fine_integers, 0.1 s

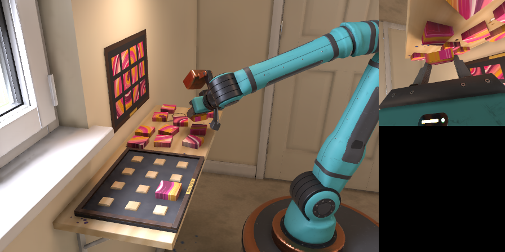R 477 -107 912, 35 -70 -62, 89 45 -1, 54. Camera 495 991 1372, 1 -91 -42, -100 -1 0
47749,-10705,91170,12070,19671,-5932,5388

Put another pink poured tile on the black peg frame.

48758,-8454,91462,9593,20675,-4638,4432
